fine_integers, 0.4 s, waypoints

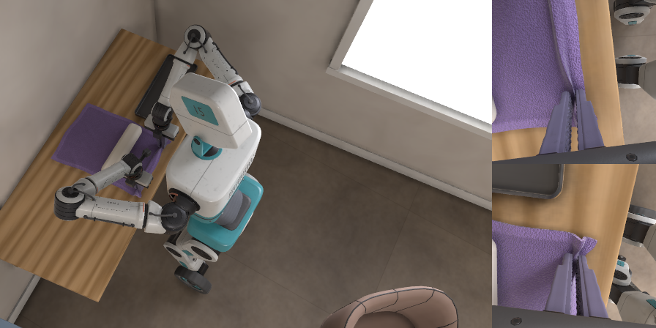R 328 -102 16, 0 5 -100, -99 -10 0, 7. L 304 104 16, 1 -5 -100, -99 -11 -1, 8. Base. Camera -224 606 1863, 10 -40 -91, -87 -49 12
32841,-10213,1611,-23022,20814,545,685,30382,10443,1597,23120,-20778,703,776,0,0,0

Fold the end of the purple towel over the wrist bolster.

33436,-10232,3546,-23042,20829,671,489,30964,10587,3429,23056,-20709,646,822,-2,0,-1
